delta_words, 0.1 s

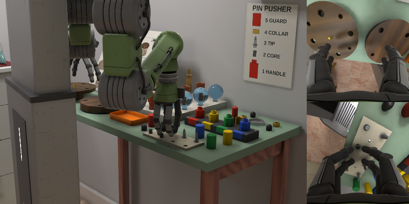R 43 413 1251, 1 100 0, 38 -1 92, 18, tips 18 -17 147, 18 17 147, -18 17 147, -18 -17 147. L -283 338 1709, 0 100 0, 77 0 -64, 126, tips 18 74 147, 18 -74 147, -18 -74 147, -18 74 147. Base. Camera 448, 0 25 97, 100 0 0

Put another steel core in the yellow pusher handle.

R left 1 down 10 tipaway 0 close 1t500499500i500500500m500500500r500500499 L right 0 B500500500
